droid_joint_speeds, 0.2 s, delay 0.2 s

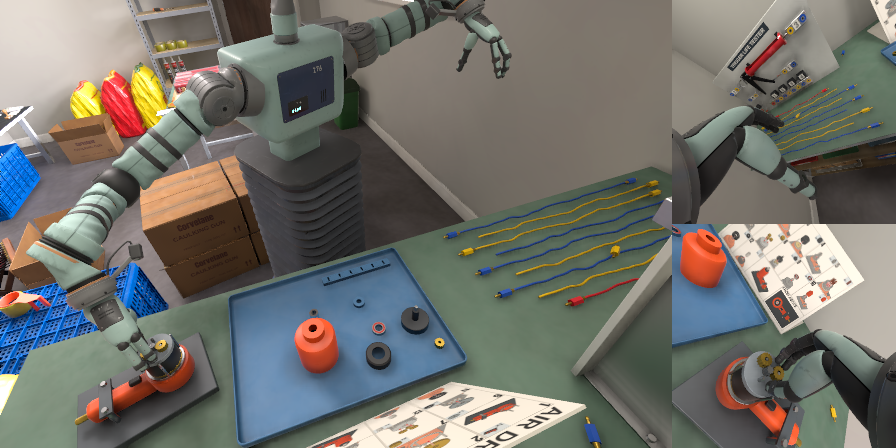R joints -8 64 32 88 95 -80 10, 383 -624 124, -1 0 -100, 100 -9 -1, 25, tips 12 20 104, 20 58 105, 5 58 105. L joints 93 85 -54 124 115 -102 94, 455 233 362, 0 0 -100, -100 0 0, 81, tips 13 10 103, 18 -89 104, 3 -90 105. Torso joints 250. Base. Camera 846 -544 609, -61 47 -64, 67 73 -10

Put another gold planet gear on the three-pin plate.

[-0.04, 0.23, 0.07, 0.13, 0.18, -0.14, 0.27, 0.67, 0.000, 0.026, 0.000, 0.000, -0.004, 0.005, 0.000, 0.000, 0.000, 0.00, 0.01, 0.00, 0.00, 0.00, 0.01, 0.00, 0.00, 0.000, 0.000, 0.000, 0.000, 0.000, 0.000, 0.000, 0.000, 0.000, 0.000, 0.000, 0.000, 0.00]
